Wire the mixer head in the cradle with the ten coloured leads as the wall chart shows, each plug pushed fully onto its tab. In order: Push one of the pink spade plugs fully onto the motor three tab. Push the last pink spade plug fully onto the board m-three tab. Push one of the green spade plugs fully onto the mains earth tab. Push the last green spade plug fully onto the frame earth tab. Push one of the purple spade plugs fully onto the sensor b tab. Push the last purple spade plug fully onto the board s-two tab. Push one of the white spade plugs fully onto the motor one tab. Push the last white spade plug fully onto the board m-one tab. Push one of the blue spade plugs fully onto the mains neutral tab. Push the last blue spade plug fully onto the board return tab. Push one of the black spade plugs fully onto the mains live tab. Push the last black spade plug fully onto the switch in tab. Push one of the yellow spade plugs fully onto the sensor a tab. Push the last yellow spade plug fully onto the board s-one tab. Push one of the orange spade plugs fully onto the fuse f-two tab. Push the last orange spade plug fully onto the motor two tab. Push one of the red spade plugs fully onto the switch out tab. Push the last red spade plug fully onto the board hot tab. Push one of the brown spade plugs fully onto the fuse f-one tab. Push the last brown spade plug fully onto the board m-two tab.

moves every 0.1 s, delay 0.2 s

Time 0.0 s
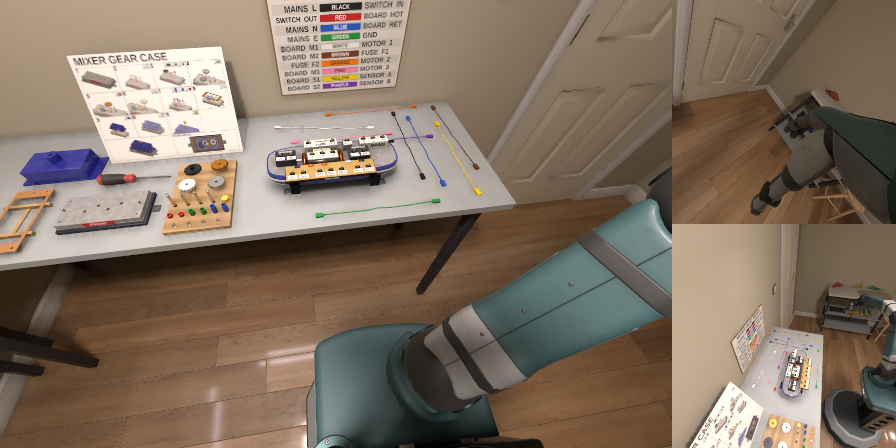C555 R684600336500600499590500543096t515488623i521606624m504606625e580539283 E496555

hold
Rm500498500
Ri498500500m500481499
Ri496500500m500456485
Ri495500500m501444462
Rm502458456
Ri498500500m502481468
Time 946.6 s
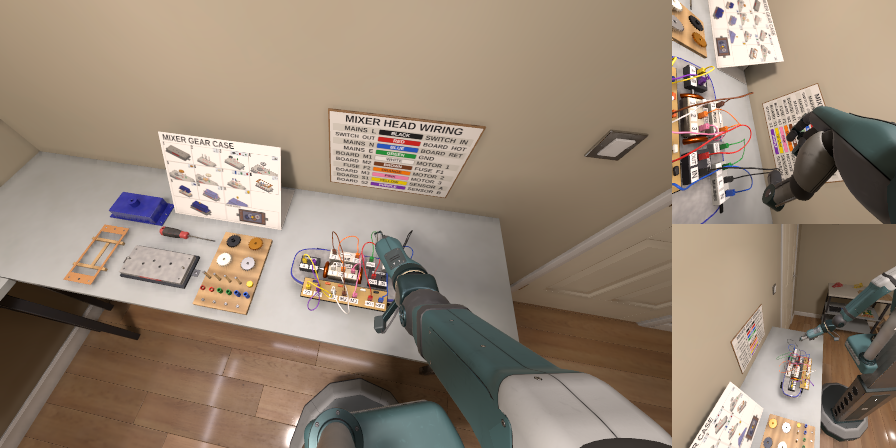C558 R537643318529588536457478588034t516513609i516581611m506544574e539532221 E582558

done
